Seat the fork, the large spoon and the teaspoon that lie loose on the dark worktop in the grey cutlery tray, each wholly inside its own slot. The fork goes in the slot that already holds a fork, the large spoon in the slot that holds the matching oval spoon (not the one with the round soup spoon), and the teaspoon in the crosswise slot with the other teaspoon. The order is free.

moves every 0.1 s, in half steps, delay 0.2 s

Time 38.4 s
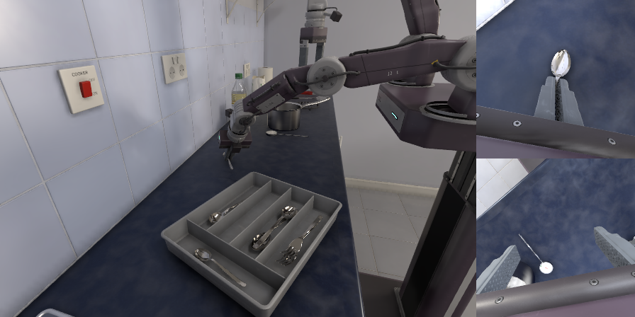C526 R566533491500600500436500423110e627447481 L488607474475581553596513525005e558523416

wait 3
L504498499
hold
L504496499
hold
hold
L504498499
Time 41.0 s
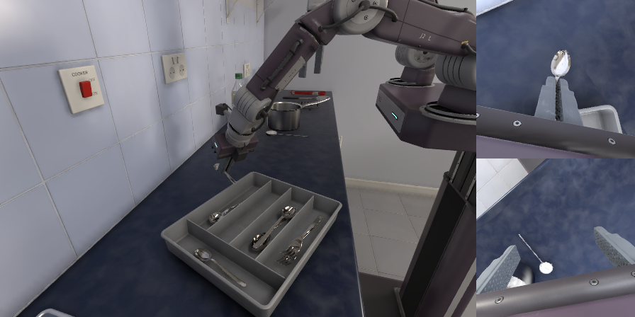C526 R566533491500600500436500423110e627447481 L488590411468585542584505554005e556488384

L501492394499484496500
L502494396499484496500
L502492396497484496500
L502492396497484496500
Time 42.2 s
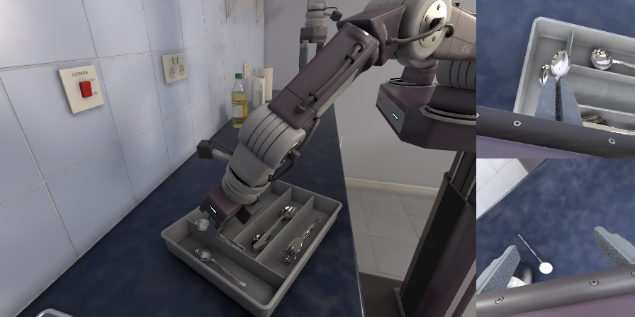C526 R566533490500600500436500423110e627447481 L487590347463588531563499577005e562500354

hold
hold
hold
hold
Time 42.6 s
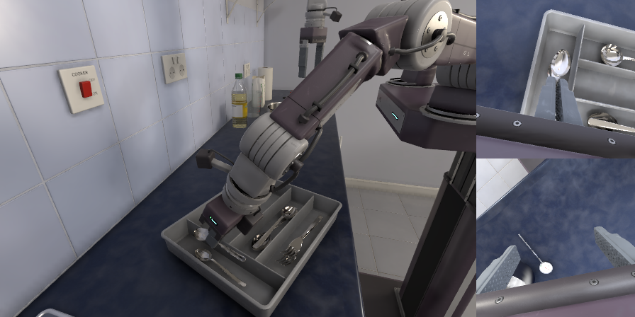C526 R566533491500600500436500423110e627447481 L487591346463588530563500578005e562501353

hold
L501498504
hold
hold
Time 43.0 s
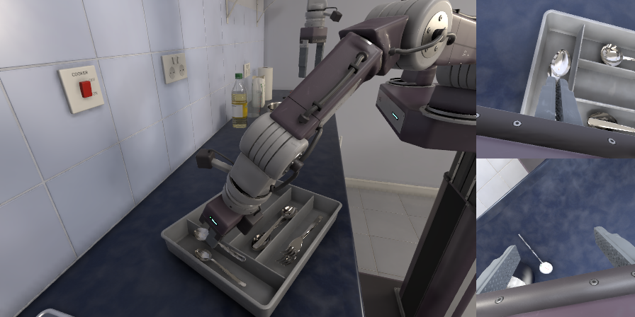C526 R566533491500600500436500423110e627447481 L487591346463588530563500578005e562501353

hold
L502518502
L502540502
L502550502
L502544502
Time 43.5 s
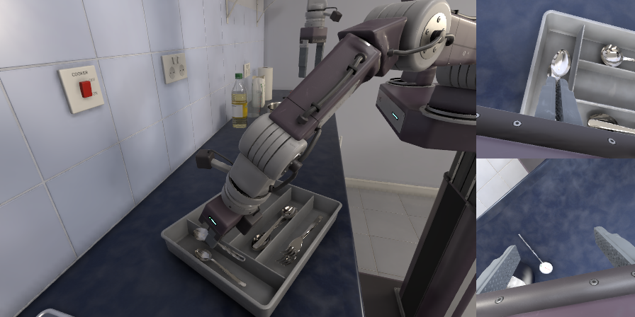C526 R566533491500600500436500423110e627447481 L487594347463588530563500578005e561505353

L504534501
L504522501
L502508500
L502500502500498502510
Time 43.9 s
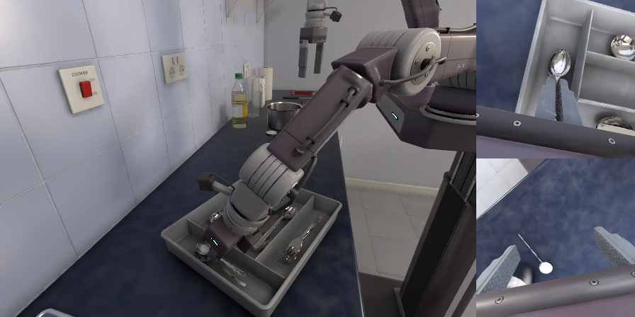C526 R566533491500600500436500423110e627447481 L487603347463588531563500578005e561511353

L502498502
L502498502500500500500
hold
hold
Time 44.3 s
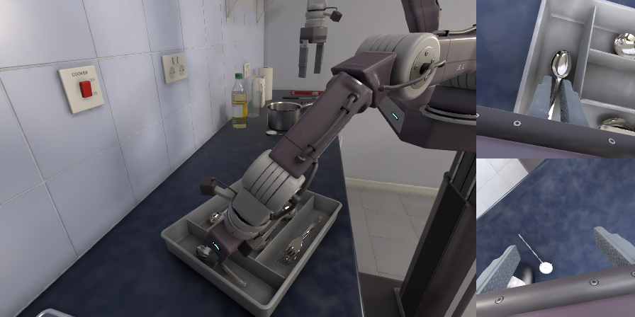C526 R566533491500600500436500423110e627447481 L487604347462587530562500578015e561511353

hold
L502472502
L504444501
L513420504498500498500
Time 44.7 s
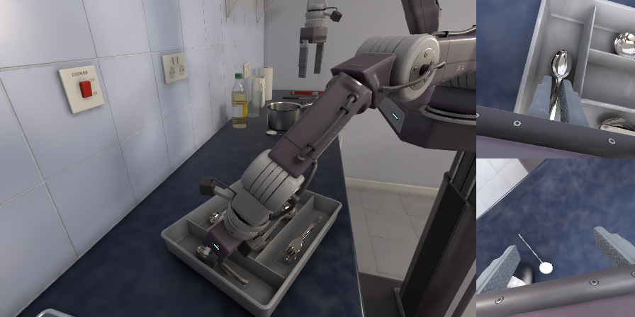C526 R566533491500600500436500423110e627447481 L487604347462587530562500578015e561510353

L526410508497500496540
L548414516495500493540
L569428522492500487540
L584440528489502484531
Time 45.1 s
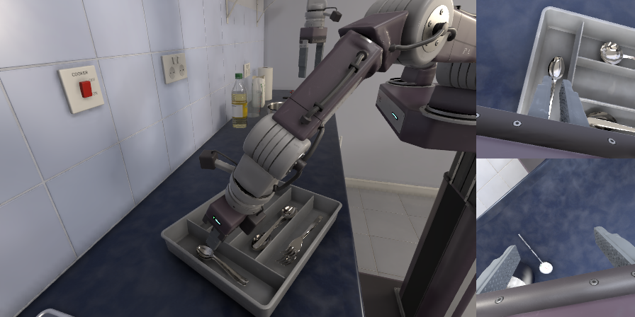C526 R566533491500600500436500423110e627447481 L490587347463588529562500579015e564490355

L588450529489502484500
L580460526489502484500
L567468521492502487500
L541482513494500491500
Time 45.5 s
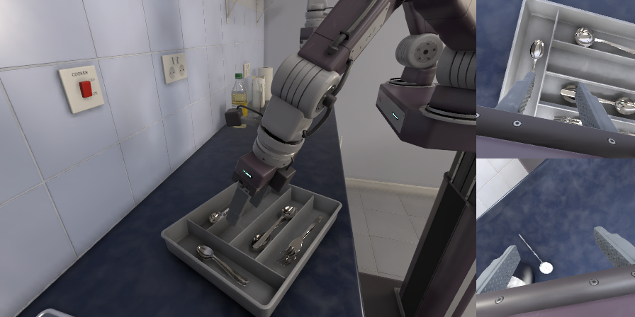C526 R566533491500600500436500423110e627447481 L507575352472593521562501578060e572471362

hold
hold
hold
hold
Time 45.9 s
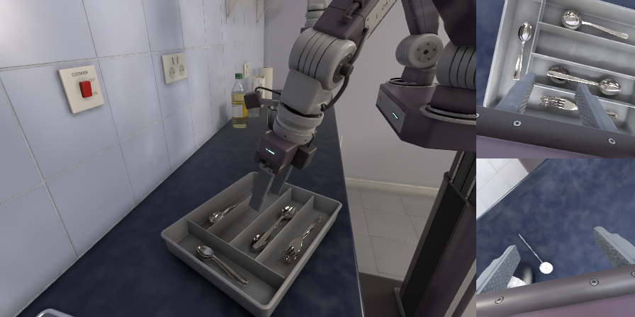C526 R566533491500600500436500423110e627447481 L514572355476595518562501578060e575467364

L502496502
hold
hold
hold
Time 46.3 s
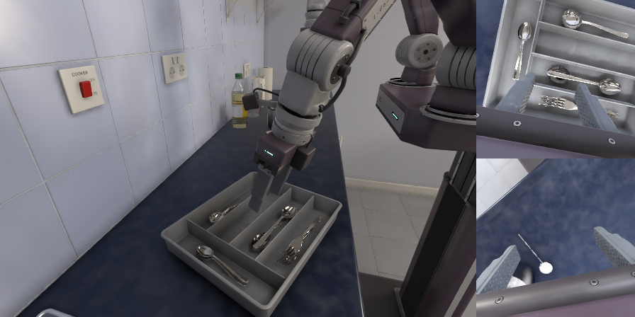C526 R566533491500600500436500423110e627447481 L513572355477596518562500578060e574468364

hold
hold
hold
hold
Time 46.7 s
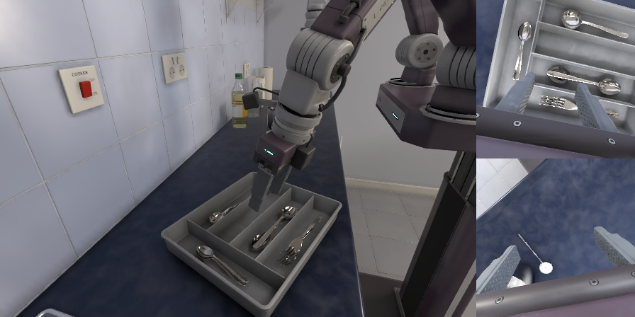C526 R566533491500600500436500423110e627447481 L513572355477596518562500578060e574468364

hold
hold
hold
hold
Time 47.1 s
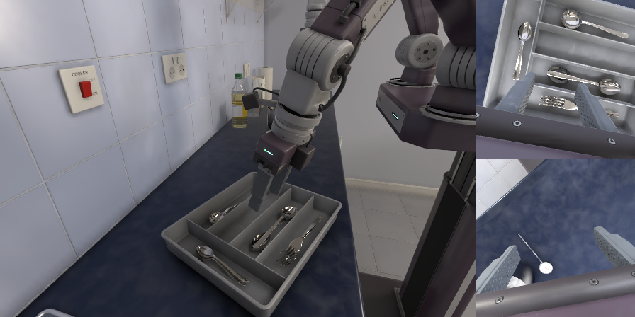C526 R566533491500600500436500423110e627447481 L513572355477596518562500578060e574468364

done
